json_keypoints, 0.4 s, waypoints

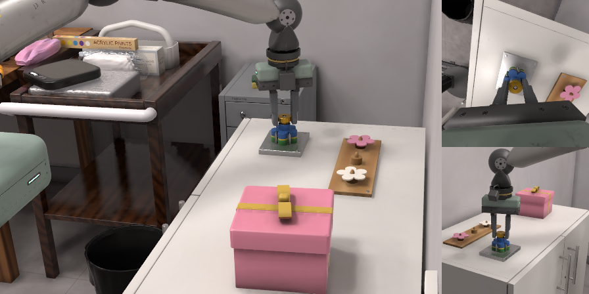R 511 501 63, 0 0 -100, 93 37 0, 29. Camera 778 -790 578, -28 87 -40, 96 28 -5
{"arm": {"points": [510.8, 501.1, 183.1, 488.3, 491.8, 63.1, 533.7, 510.0, 63.1]}}

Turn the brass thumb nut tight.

{"arm": {"points": [511.1, 501.3, 183.2, 502.4, 506.1, 63.2, 519.7, 496.1, 63.2]}}
